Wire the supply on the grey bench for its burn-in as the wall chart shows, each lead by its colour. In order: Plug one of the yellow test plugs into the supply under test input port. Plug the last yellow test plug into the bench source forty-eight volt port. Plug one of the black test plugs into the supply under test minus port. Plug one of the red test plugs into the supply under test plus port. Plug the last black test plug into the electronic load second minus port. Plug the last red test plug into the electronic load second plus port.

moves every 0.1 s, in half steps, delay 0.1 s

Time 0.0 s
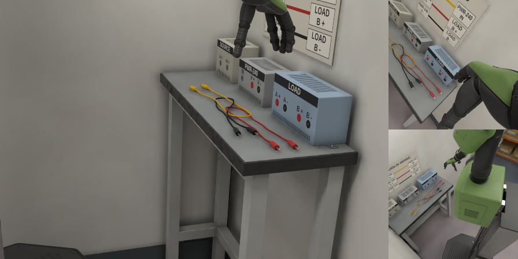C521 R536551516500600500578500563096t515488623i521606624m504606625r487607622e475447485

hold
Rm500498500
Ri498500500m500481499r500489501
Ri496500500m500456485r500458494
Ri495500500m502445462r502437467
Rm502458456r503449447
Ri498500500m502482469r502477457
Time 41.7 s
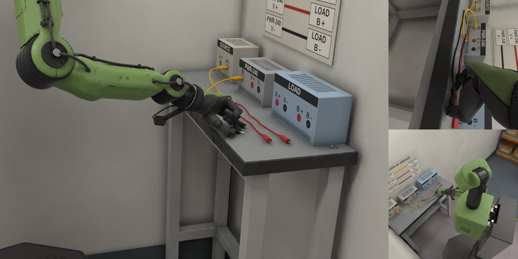C521 R533612554574562476535495594006t517531605i518560607m507543571r490541563e432559504

R500502502i500502501
Rt501499500
hold
Ri499502501
Ri499503501
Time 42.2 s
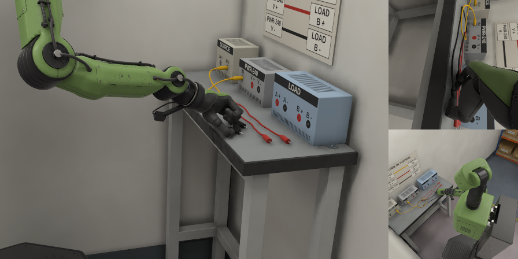C521 R533612554572564475537495593007t517530605i518560607m507543571r490541563e433559504

hold
Rt501499501i499501501m500500503r500500503
Rt501504501i500496500
hold
Ri501495500
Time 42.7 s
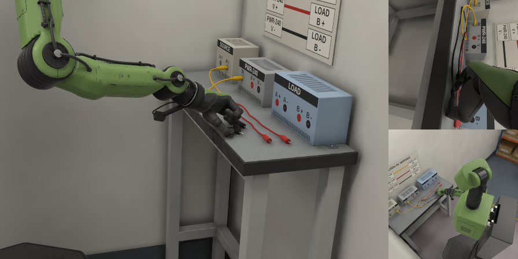C521 R533612554572564475537495593008t517529606i518561608m507543573r490540566e432560504

Rt501500500i500499499
Rt501503499i501496498m500500499r500500499
Rt501506497i501494496m500500497r500500497
Rt502507497i502493496
Rt502507497i501493497m500500497r500500497
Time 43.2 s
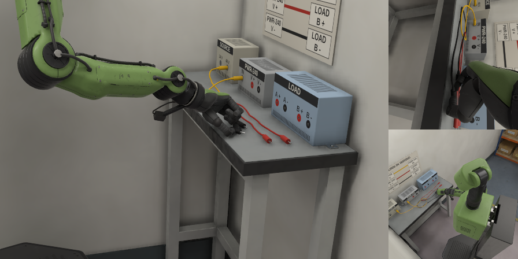C521 R533612554572564475537495593003t517532606i518558607m507543573r490541565e433560504

R502494502498500500500t502507497m500500497r500500497
R502480502496500500500m500500497
R506464510486496496500t501506497i501494498m500500497r500500497
R508452520472492494500t500503498i500497499m500500497r500500497
R510448532462488494500t500502498m500500497
